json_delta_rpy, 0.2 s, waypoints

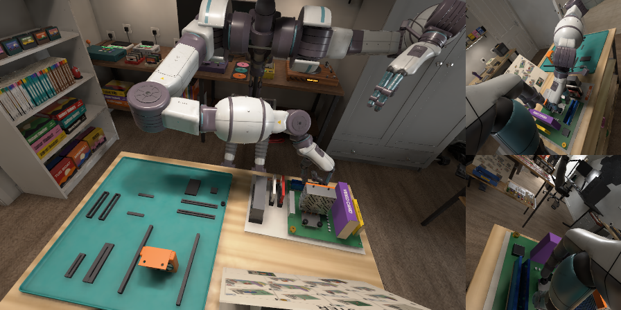R 484 266 97, 10 2 -99, 37 93 5, 14, tips 21 34 153, 23 83 155, 9 54 93. L 331 429 385, 0 0 -100, -77 64 0, 119, tips 21 12 152, 34 -127 155, 9 -129 155. Base. Camera 1056 16 694, -74 -7 -67, -15 99 7

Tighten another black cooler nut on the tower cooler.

{"right": {"position": {"x": -5.2, "y": 1.8, "z": 0.0}, "rotation": {"roll": 0.7, "pitch": 1.3, "yaw": -7.0}, "grip": 0.25, "thumb": {"thumb_x": 0.0, "thumb_y": -12.0, "thumb_z": 0.0}, "index": {"index_x": -1.0, "index_y": 11.0, "index_z": 0.0}, "middle": {"middle_x": 0.0, "middle_y": 0.1, "middle_z": -0.8}}, "left": {"position": {"x": -0.1, "y": 0.2, "z": 0.8}, "rotation": {"roll": -0.1, "pitch": 0.0, "yaw": -0.8}, "thumb": {"thumb_x": 0.9, "thumb_y": 0.4, "thumb_z": 0.5}, "index": {"index_x": 0.1, "index_y": -1.7, "index_z": 0.0}, "middle": {"middle_x": 0.0, "middle_y": -0.6, "middle_z": 0.0}}, "base": {"forward": -0.2, "left": 0.0, "turn_left": 0.0}}
